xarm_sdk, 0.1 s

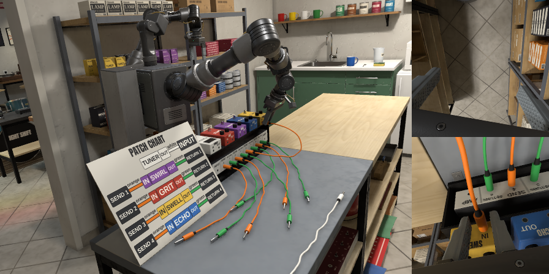R 391 -396 151, -12 41 -90, -96 -29 0, 28. L 528 285 404, 0 0 -100, 0 100 0, 110. Base. Camera -679 -1401 576, 55 77 -31, 79 -60 -9
right.set_servo_cartesian([391.5, -395.9, 150.8, -179.8, 25.2, -73.1])
right.set_gripper_position(215)
left.set_servo_cartesian([527.6, 285.0, 404.4, -180.0, 0.0, -180.0])
left.set_gripper_position(850)
base.move(0.0, 0.0, 0.0)

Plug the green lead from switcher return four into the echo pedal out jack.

right.set_servo_cartesian([392.0, -414.8, 161.7, -179.8, 25.2, -73.1])
